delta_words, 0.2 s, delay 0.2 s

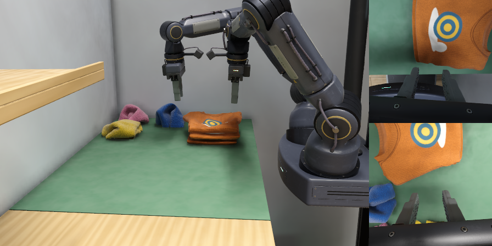R -26 249 1362, 8 99 10, -16 11 -98, 39. L 165 249 1296, -3 99 11, 16 -11 98, 38. Base. Camera 1192, 0 25 97, 100 2 0

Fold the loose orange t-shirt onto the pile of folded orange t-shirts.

R right 13 down 16 away 33 tipnear 3 ccw 3 tipleft 1 L right 13 down 16 away 64 tipnear 3 ccw 2 tipleft 1 B500500500
